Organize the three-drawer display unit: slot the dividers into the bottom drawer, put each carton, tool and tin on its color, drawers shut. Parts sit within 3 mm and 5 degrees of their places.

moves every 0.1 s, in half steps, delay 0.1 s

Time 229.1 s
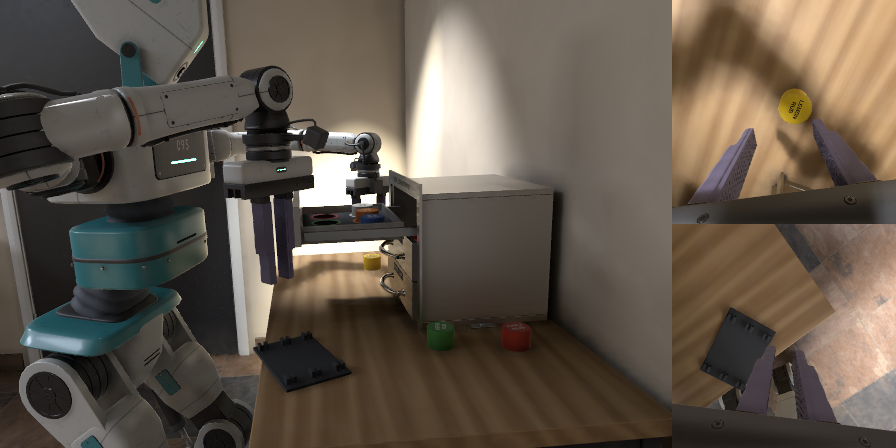C512 R476556424501600500433501426022e420502375 L522584594499600497583503555070e454511627

L507528516503498497500
L503516508503498499500
hold
L500500500
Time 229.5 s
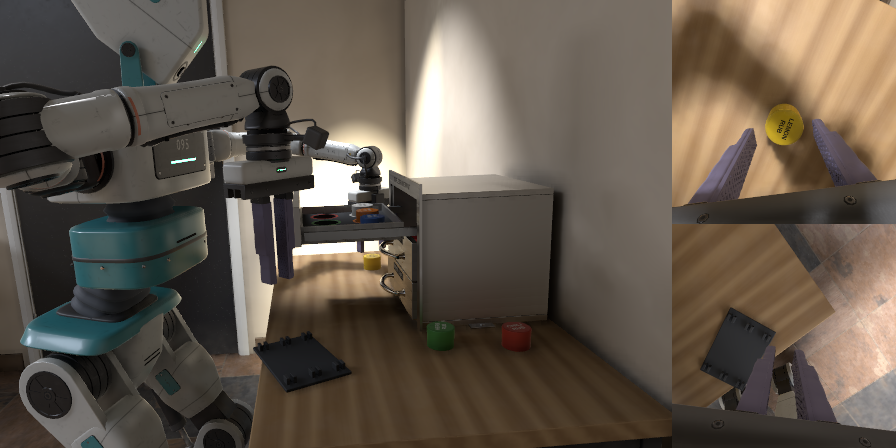C512 R476556424501600500433500426022e420502375 L524592599500600500583500556070e455511627

hold
L500502500
L501518498
L499534497
L498538499
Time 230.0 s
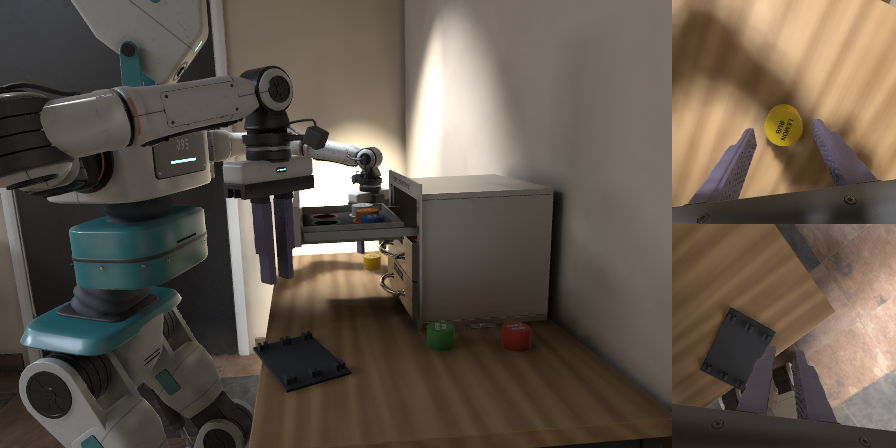C512 R476556424501600500433500426022e420502375 L524593598500600500583500556070e455512627

L500532500501500498475
L500520500
L500508500
hold
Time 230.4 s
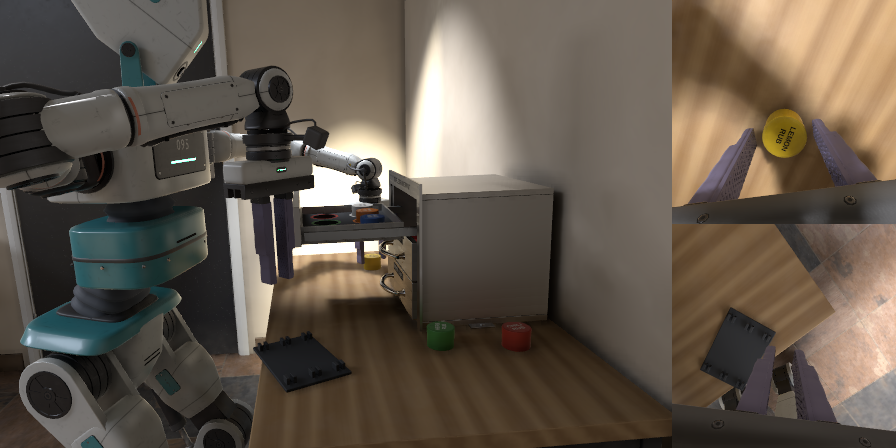C512 R476556424501600500433500426022e420502375 L524600598501600500583499556070e456513626

hold
hold
hold
L500500500499500502494
hold
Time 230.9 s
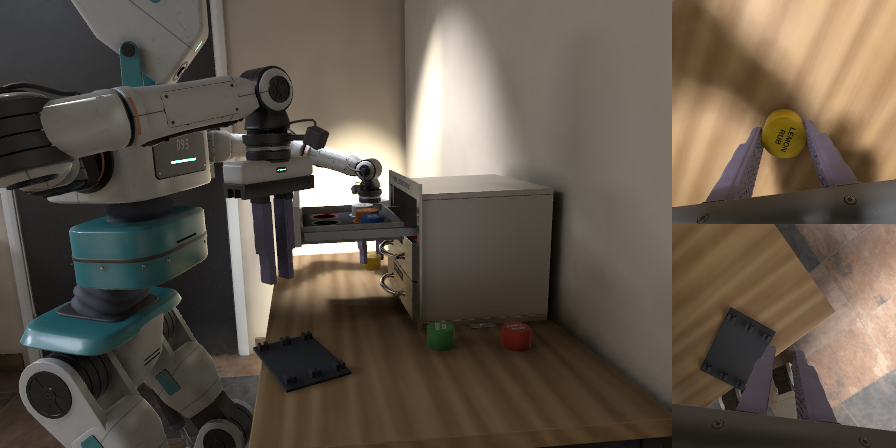C512 R476556424501600500433500426022e420502375 L524600598501600500583499556051e456514626

hold
L499482497
L496458494
L487428482497500497500
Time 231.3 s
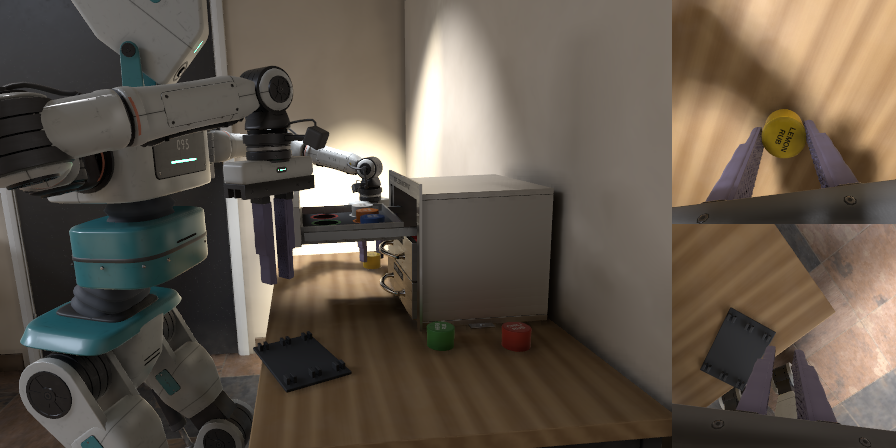C512 R476556424501600500433500426022e420502375 L523598598500600500583500556051e456513626

L476406467
L470390456496502499500
L468386449
L468388443500500500500
